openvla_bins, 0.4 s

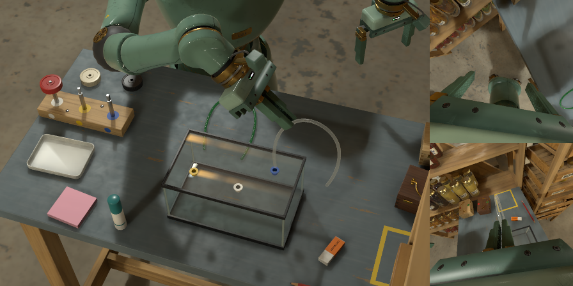R 127 -41 1266, 73 63 27, -42 72 -55, 5. L 371 -209 1581, 6 62 78, -90 36 -23, 110. Camera 1245, -6 -63 -78

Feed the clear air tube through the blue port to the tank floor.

128 128 128 128 128 128 0 128 128 128 128 128 128 255
